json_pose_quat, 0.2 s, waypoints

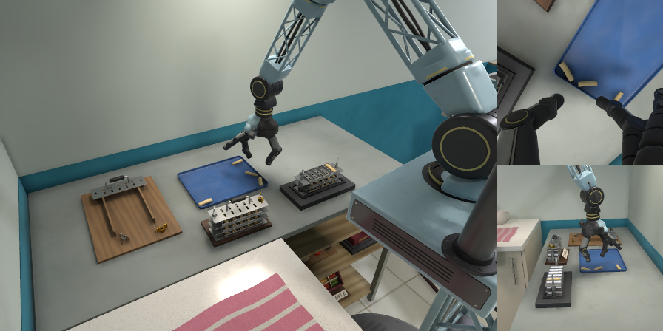R 686 88 911, 6 4 -100, 89 45 7, 58, tips 0 -41 176, 30 125 157, 0 40 178, -30 124 157. Base. Camera -162 745 1590, 67 -49 -56, -58 -82 1
{"arm": {"position": [0.686, 0.088, 0.911], "rotation": [0.016, 0.523, 0.852, 0.031], "gripper": 0.058, "thumb": [0.000, -0.041, 0.176], "index": [0.030, 0.125, 0.157], "middle": [0.000, 0.040, 0.178], "ring": [-0.030, 0.124, 0.157]}, "base": [0.000, 0.000, 0.000]}

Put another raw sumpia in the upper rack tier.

{"arm": {"position": [0.707, 0.108, 0.898], "rotation": [0.024, 0.497, 0.867, 0.040], "thumb": [0.000, -0.042, 0.176], "ring": [-0.030, 0.125, 0.157]}}
